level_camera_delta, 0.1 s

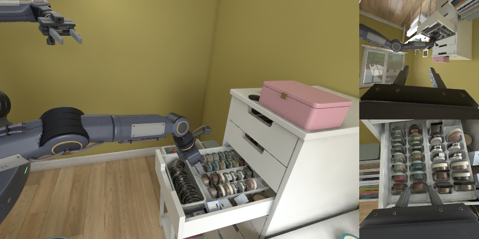R 106 496 597, 44 88 15, 32 0 -95, 46. L -390 85 760, 71 39 -59, 64 0 77, 54. Camera 1393, 3 45 89, 100 -7 0

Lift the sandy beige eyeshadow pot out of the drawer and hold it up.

R502503501500500500500 L499500500
